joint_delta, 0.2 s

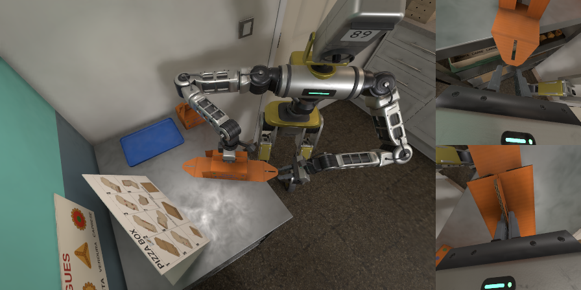R joints 68 86 -72 133 86 -88 -44, 299 -321 946, 0 0 -100, 100 2 0, 4. L joints 40 31 -78 115 -123 44 -15, 296 -80 839, 1 -77 -64, -100 -2 1, 26. Torso joints 420. Base. Camera 723 -297 1696, -55 -9 -83, -11 99 -4

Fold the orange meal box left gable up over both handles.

R499499499499500500501502 L510457492482471513534500 T499 B500500500
